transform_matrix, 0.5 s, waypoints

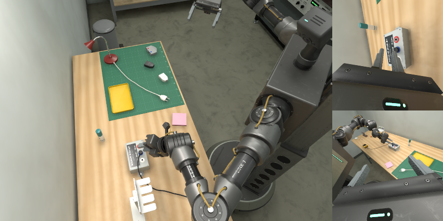R 512 -68 407, -14 91 -39, 98 17 4, 110. L 461 498 116, 72 17 -68, -65 -21 -74, 22. Camera 141 800 1013, 31 -48 -82, -84 -55 0
right matrix: -0.101 0.985 -0.140 0.512 0.381 0.169 0.909 -0.068 0.919 0.039 -0.393 0.407; gripper: 0.110
left matrix: 0.268 -0.645 0.716 0.461 -0.963 -0.208 0.173 0.498 0.037 -0.735 -0.677 0.116; gripper: 0.022

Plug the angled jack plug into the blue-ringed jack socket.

right matrix: -0.102 0.985 -0.140 0.512 0.381 0.169 0.909 -0.068 0.919 0.039 -0.393 0.407
left matrix: 0.269 -0.645 0.715 0.435 -0.962 -0.208 0.174 0.493 0.036 -0.735 -0.677 0.154; gripper: 0.045
